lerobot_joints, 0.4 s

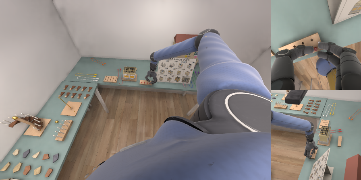R joints 82 55 -123 77 -51 4 -96, 740 -603 36, 0 1 -100, -86 -50 0, 10, tips 0 -17 159, 15 15 160, -15 16 160. Torso joints 927. Base. Camera 123 -46 934, 53 -29 -80, -49 -87 0
{"j1.pos": 82.4, "j2.pos": 55.2, "j3.pos": -123.0, "j4.pos": 76.7, "j5.pos": -50.7, "j6.pos": 4.2, "j7.pos": -95.8, "grip.pos": 7, "thumb_x.pos": 0.0, "thumb_y.pos": -17.4, "thumb_z.pos": 159.0, "index_x.pos": 15.2, "index_y.pos": 15.0, "index_z.pos": 160.1, "middle_x.pos": -15.2, "middle_y.pos": 15.5, "middle_z.pos": 160.2, "t1.pos": 926.7, "forward.pos": 0.0, "left.pos": 0.0, "turn_left.pos": 0.0}

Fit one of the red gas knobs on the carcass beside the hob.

{"j1.pos": 81.6, "j2.pos": 54.9, "j3.pos": -122.9, "j4.pos": 76.5, "j5.pos": -49.8, "j6.pos": 3.6, "j7.pos": -95.7, "grip.pos": 7, "thumb_x.pos": 0.0, "thumb_y.pos": -17.3, "thumb_z.pos": 159.1, "index_x.pos": 15.2, "index_y.pos": 15.2, "index_z.pos": 160.2, "middle_x.pos": -15.2, "middle_y.pos": 15.2, "middle_z.pos": 160.6, "t1.pos": 926.7, "forward.pos": -0.2, "left.pos": 0.0, "turn_left.pos": 0.0}
